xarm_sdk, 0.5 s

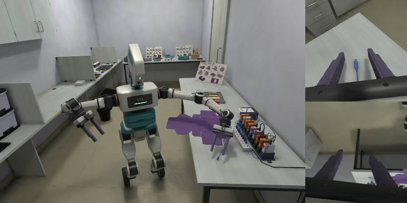R 417 -344 212, 34 46 -82, -80 59 0, 70. L 659 376 67, 44 -55 -71, -78 -62 0, 62. Base. Camera 1444 -258 860, -88 24 -40, 29 96 -6
right.set_servo_cartesian([417.3, -343.6, 212.2, 180.0, 35.2, -126.4])
right.set_gripper_position(464)
left.set_servo_cartesian([659.4, 375.9, 67.5, -179.9, -45.0, -51.4])
left.set_gripper_position(409)
base.move(0.0, 0.0, 0.0)

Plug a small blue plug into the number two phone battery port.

right.set_servo_cartesian([426.2, -331.7, 212.3, 180.0, 35.2, -125.0])
left.set_servo_cartesian([642.4, 403.5, 66.7, -180.4, -44.9, -48.6])
base.move(0.0, 0.0, -0.8)
